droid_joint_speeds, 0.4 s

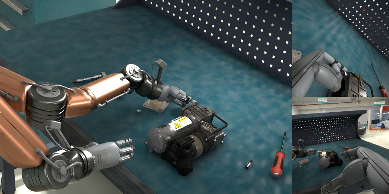R joints 2 27 -11 115 -89 -51 96, 503 -84 177, -4 86 -51, 97 15 18, 81, tips 13 -10 103, 18 89 104, 3 90 105, -11 90 102. L joints -25 106 -104 86 -23 -47 -145, 718 307 69, 91 -37 -18, -25 -85 46, 0, tips 18 -37 67, 14 -42 105, 5 -37 63, -9 -34 56. Torso joints 26. Camera 592 -946 874, -1 84 -54, 99 8 9

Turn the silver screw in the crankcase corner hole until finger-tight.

[0.00, 0.00, 0.00, 0.00, 0.00, 0.00, 0.00, 0.00, 0.000, 0.000, 0.000, 0.000, 0.000, 0.000, 0.000, 0.000, 0.000, 0.000, 0.000, 0.000, -0.09, 0.00, 0.00, 0.11, -0.03, -0.04, 0.01, 1.00, 0.000, 0.000, 0.000, 0.001, 0.003, -0.001, 0.000, 0.000, 0.000, 0.000, 0.000, 0.000, 0.000]
